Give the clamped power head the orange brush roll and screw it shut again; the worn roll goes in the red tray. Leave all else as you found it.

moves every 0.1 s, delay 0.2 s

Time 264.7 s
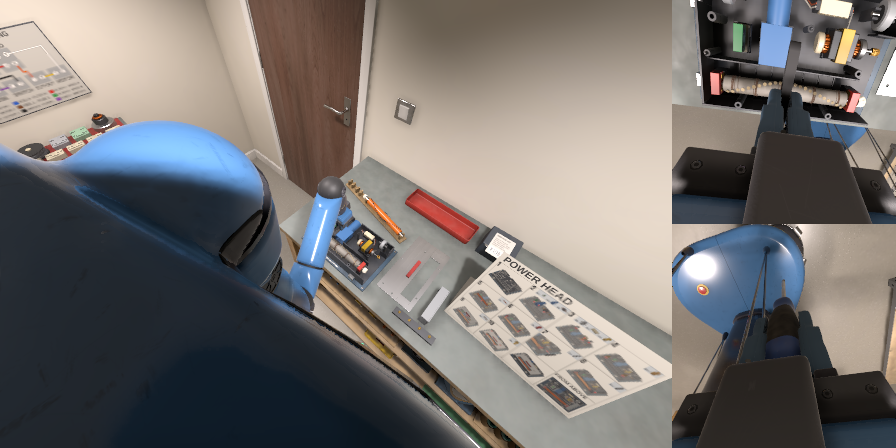C556 R559735214500600500566500425030e508635168 L502686376512598513571500429008e475651295 E544556

L471521540499499503500
L468520539499499503500
L465519536499499502500
L463518534499499502500
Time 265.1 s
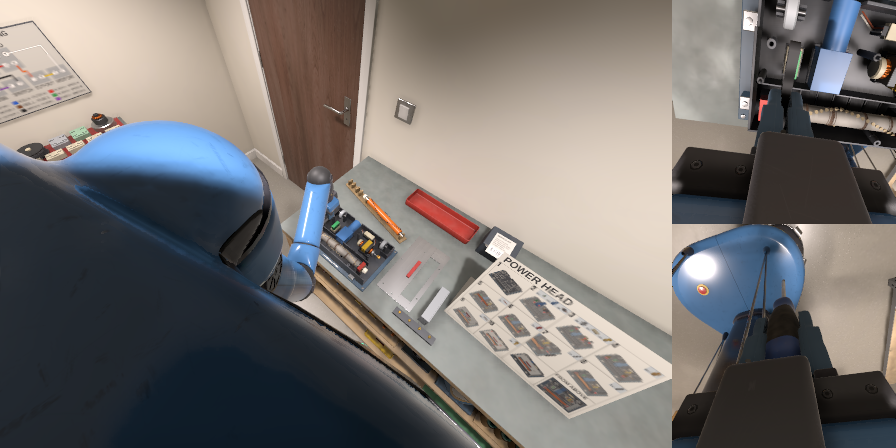C556 R559735214500600500566500425030e508635168 L490696394509599510572501430008e474648309 E544556

L461518530498499502500
L462520526
L470527519499499501500
L480534511
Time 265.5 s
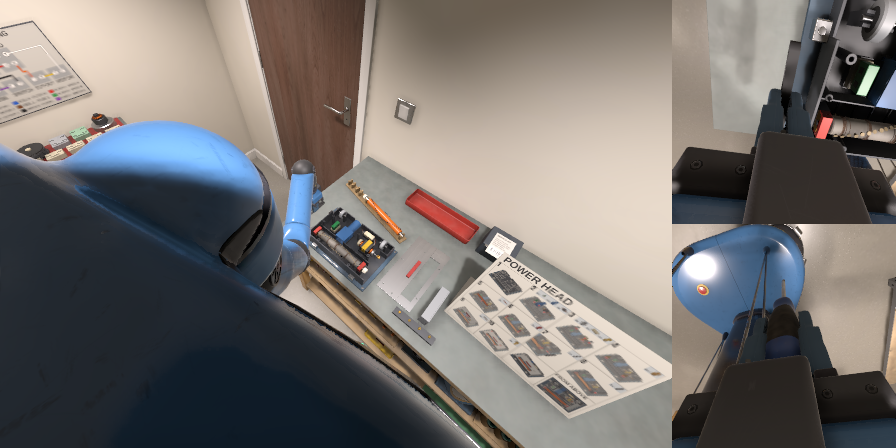C556 R559735214500600500566500425030e508635167 L473704407508599508572500431008e470642323 E544556

L491537504
L498534500
L501525499
L501515500
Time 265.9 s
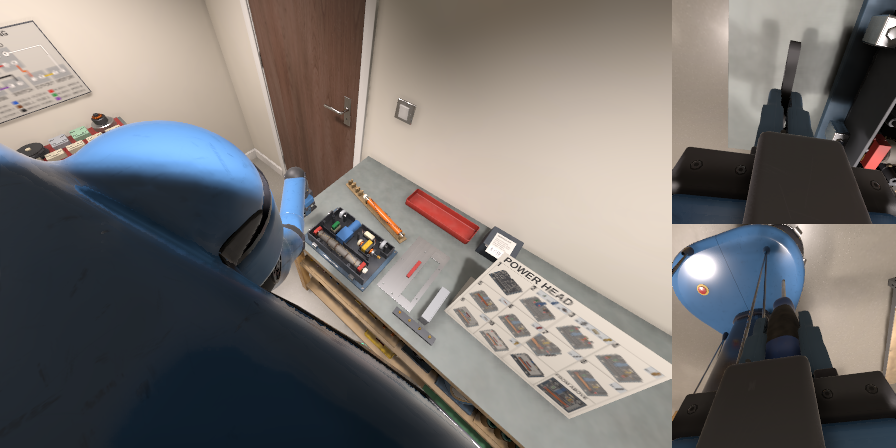C556 R559735214500600500566500425030e508635167 L468719410507600507573500431008e467637329 E544556

L500507499
L500502499
hold
hold
